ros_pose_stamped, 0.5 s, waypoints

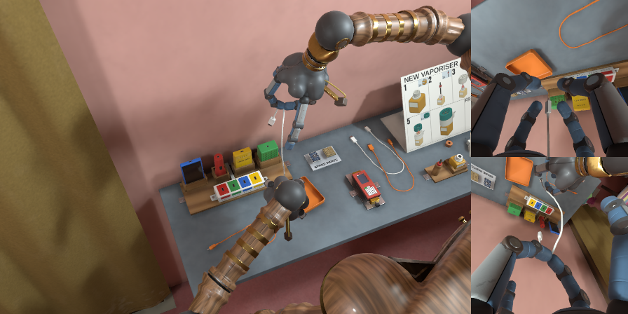R 636 26 533, 27 26 -93, 37 86 35, 0, tips 0 -8 164, 115 0 177, 0 8 164, -115 0 177. L 577 52 176, 43 -26 -87, -17 92 -35, 45, tips 0 32 179, 34 0 179, 0 -33 179, -33 0 179. Base. Camera -44 514 1425, 54 -27 -80, -51 -86 -6
right_pose: {position: {x: 0.6358, y: 0.0258, z: 0.5335}, orientation: {x: 0.208, y: 0.960, z: 0.157, w: 0.105}}
right_gripper: {position: 0.0000}
right_thumb: {thumb_x: 0.0000, thumb_y: -0.0079, thumb_z: 0.1642}
right_index: {index_x: 0.1155, index_y: 0.0001, index_z: 0.1766}
right_middle: {middle_x: -0.0001, middle_y: 0.0081, middle_z: 0.1643}
right_ring: {ring_x: -0.1155, ring_y: 0.0000, ring_z: 0.1771}
left_pose: {position: {x: 0.5775, y: 0.0519, z: 0.1758}, orientation: {x: -0.120, y: 0.959, z: -0.159, w: 0.203}}
left_gripper: {position: 0.0451}
left_thumb: {thumb_x: 0.0000, thumb_y: 0.0318, thumb_z: 0.1792}
left_index: {index_x: 0.0336, index_y: 0.0000, index_z: 0.1790}
left_middle: {middle_x: 0.0000, middle_y: -0.0329, middle_z: 0.1792}
left_ring: {ring_x: -0.0335, ring_y: 0.0000, ring_z: 0.1790}
base: {forward: 0.0000, left: 0.0000, turn_left: 0.000}

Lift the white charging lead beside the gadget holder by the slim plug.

right_pose: {position: {x: 0.6357, y: 0.0216, z: 0.5338}, orientation: {x: 0.267, y: 0.945, z: 0.151, w: 0.117}}
right_gripper: {position: 0.0006}
right_thumb: {thumb_x: 0.0000, thumb_y: -0.0004, thumb_z: 0.1587}
right_index: {index_x: 0.1151, index_y: 0.0001, index_z: 0.1768}
right_middle: {middle_x: 0.0000, middle_y: -0.0026, middle_z: 0.1567}
right_ring: {ring_x: -0.1160, ring_y: 0.0000, ring_z: 0.1775}
left_pose: {position: {x: 0.5990, y: 0.0315, z: 0.1911}, orientation: {x: -0.164, y: 0.952, z: -0.149, w: 0.211}}
left_gripper: {position: 0.0414}
left_thumb: {thumb_x: 0.0000, thumb_y: 0.0304, thumb_z: 0.1789}
left_index: {index_x: 0.0313, index_y: 0.0000, index_z: 0.1790}
left_middle: {middle_x: 0.0000, middle_y: -0.0305, middle_z: 0.1792}
left_ring: {ring_x: -0.0312, ring_y: 0.0000, ring_z: 0.1791}
